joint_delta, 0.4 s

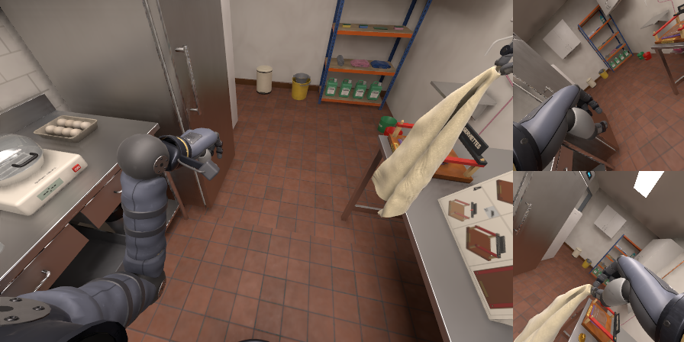R joints 70 39 -7 109 57 -99 14, 555 -273 582, 47 16 -87, 82 28 50, 0, tips 16 40 124, 17 55 125, 7 45 63, -10 43 56, -22 41 51. L joints 23 13 1 139 18 -102 7, 494 219 327, 36 -4 -93, -92 12 -36, 8, tips 15 -31 125, 15 -63 125, 7 -43 74, -10 -40 66, -21 -39 60. Torso joints 795. Base. Head 14 45. Camera 130 21 689, 69 17 -71, 24 -97 0

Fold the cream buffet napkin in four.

R498502503499502502497500t501513495i501487495m500500500r500500500l501500501 L502498494497495502501501t500501500i500500500m500500500r500499500l500500500 B501500522
